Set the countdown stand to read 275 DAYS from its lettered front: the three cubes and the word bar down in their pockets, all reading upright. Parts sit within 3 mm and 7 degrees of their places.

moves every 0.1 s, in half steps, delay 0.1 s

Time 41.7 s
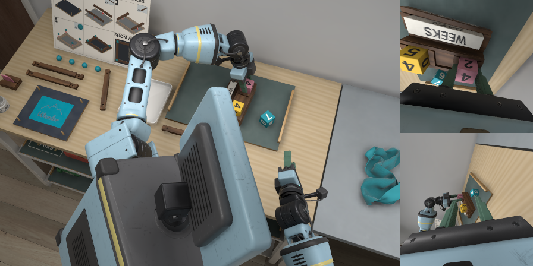C562 R561779376512534593537586464042e569767250 L536806462524597490539500592039e448741450

hold
hold
L500494500
L499484501
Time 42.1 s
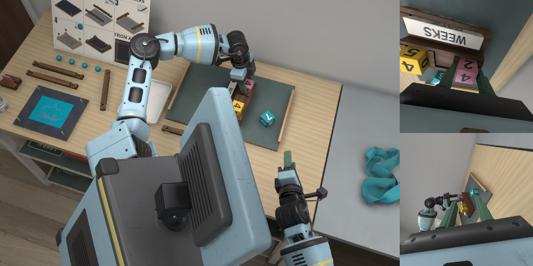C562 R561779376512534593537586464042e569767250 L536806462524597490539500592046e448741450

L496468501
L493452501
L496448499501502501500
L501456493504504504500
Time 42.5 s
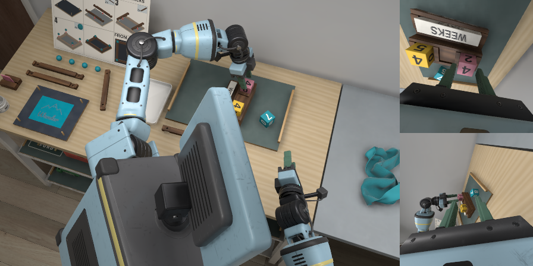C562 R561779376512534593537586464042e569767250 L535798462524597490539500592046e446739449

L511474480508510511500
L523490463513518518500
L534498446514522523500
L543502435515524524500
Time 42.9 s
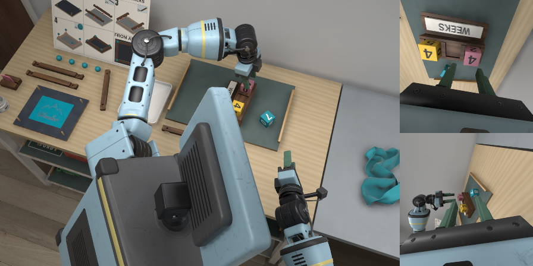C562 R561779377512534593537585464042e569767250 L538793456514599495548498587046e452736449

L548504429517524523500e589470473
L551508427517524523500e598472465
L547516431517524523520e596482461
L541530439515524524500e591496458
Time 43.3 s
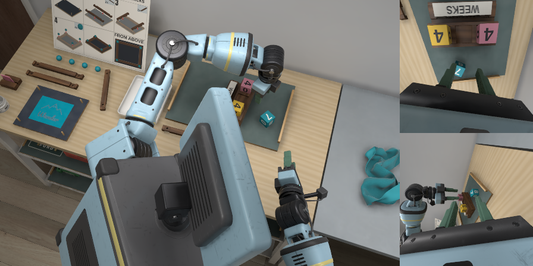C562 R561779376512534593537585464042e569767250 L548795441496600507564497577046e471730443

L534538452515522521500e582502458
L526540466511518517500
L514530480507512510500
L504522493
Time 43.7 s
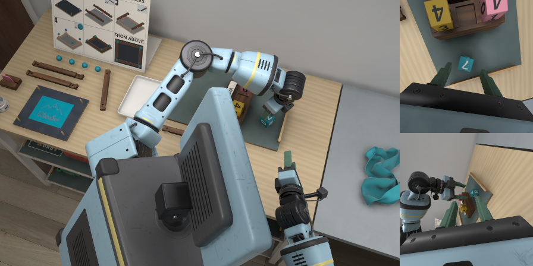C562 R561779376512534593537586464042e569767250 L555802431484597519575500566066e488730434

L500510500
L499504501500500500500
hold
hold
hold
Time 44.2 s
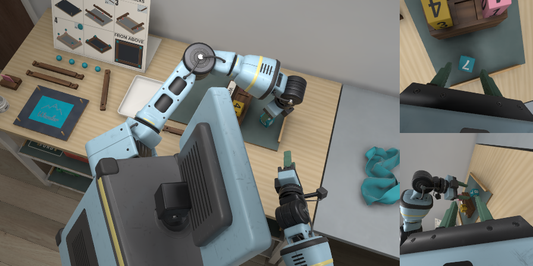C562 R561779376512534593537586464042e569767250 L555805431483597520576500565066e490731433

L499510501
L497520503503502500500
L494534506
L494540506
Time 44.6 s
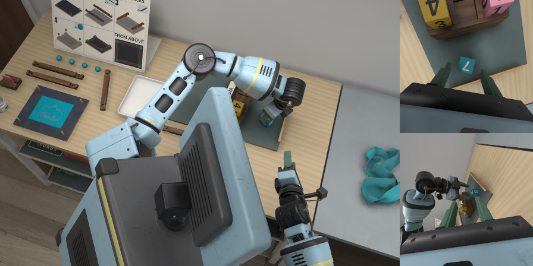C562 R561779376512534593537586464042e569767250 L554807431483596521576499564066e490732433

L494540506501500501500
L497536503501500501486
L499526501
L499514501
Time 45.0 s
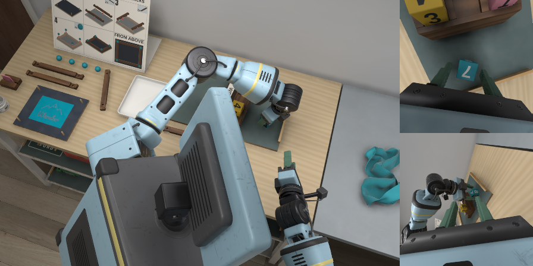C562 R561779376512534593537585464042e569767250 L553816432482596522576499564059e491736433

L499506501
hold
hold
L500500500500500500460
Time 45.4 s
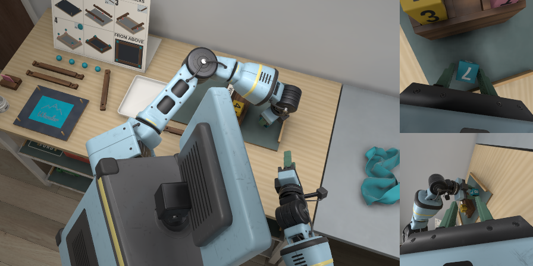C562 R561779376512534593537585464042e569767250 L553817432483596522576499564052e491737434

L500500500500500500460
L500500500500500500461
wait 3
L500492500
L500480500
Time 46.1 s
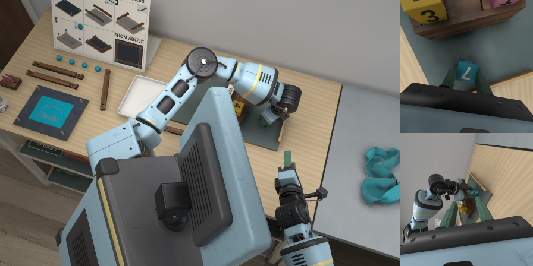C562 R561779376512534593537586464042e569767250 L553817432483596522576499564039e491737434

L500464500
L500454500
L500450500499500499500
L500448500496500496500e486472503
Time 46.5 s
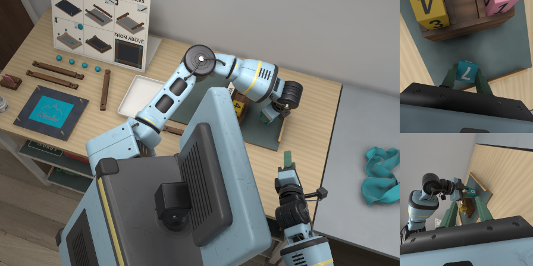C562 R561779376512534593537586464042e569767250 L553810432483596522576499564039e490734434

L499444501492498489500
L497440500486494480500
L494446503482492476500
L491458506479492473500
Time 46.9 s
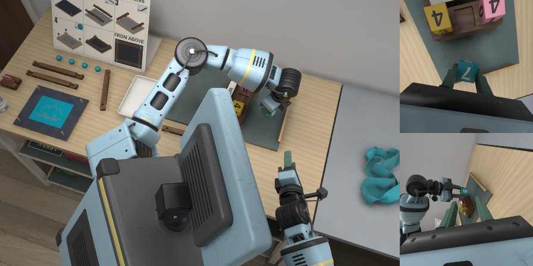C562 R561779376512534593537586464042e569767250 L553798433491598515575497566039e483729437

L489472508477492469500
L483486511477490469500
L477494514477490469500
L476496515477492469500
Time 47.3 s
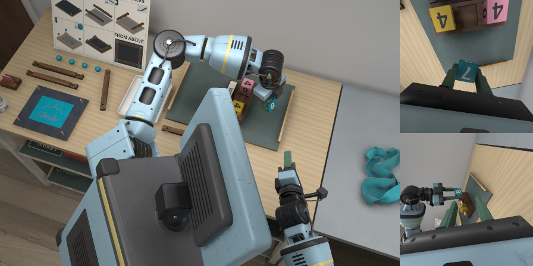C562 R561779376512534593537586464042e569767250 L550792434512599499569492572039e467731444

L473498518477492469500
L472498520477492469500
L470498521477492469500
L472496520477492469500
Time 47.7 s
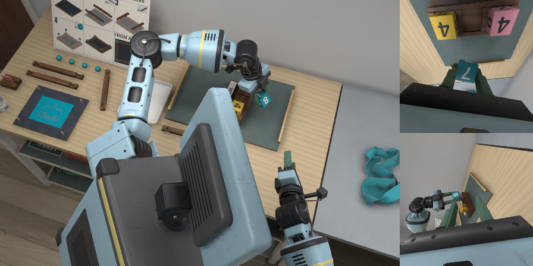C562 R561779376512534593537586464042e569767250 L545791438535592484562490577039e448738449

L470496518476492470500
L470496521476492470500
L469498523477492469500
L470500521479492470500
